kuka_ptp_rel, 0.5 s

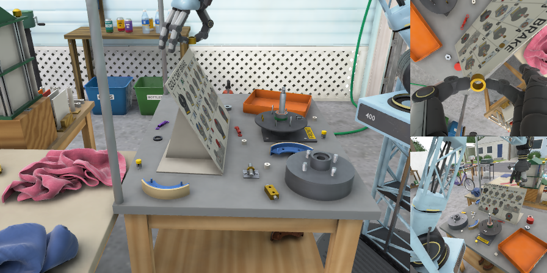R joints 40 27 0 81 0 72 -53, 611 -461 299, 0 0 -100, 97 23 0, 26, tips 0 -27 157, 30 95 176, 0 22 160, -30 95 176. Torso joints 449. Base. Camera 1054 708 555, -35 -83 -44, -92 39 -1

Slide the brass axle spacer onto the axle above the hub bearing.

PTP_REL {A1 -0.08, A2 -13.41, A3 0.06, A4 20.28, A5 0.22, A6 -7.02, A7 -1.09}
GRIP(10.7)
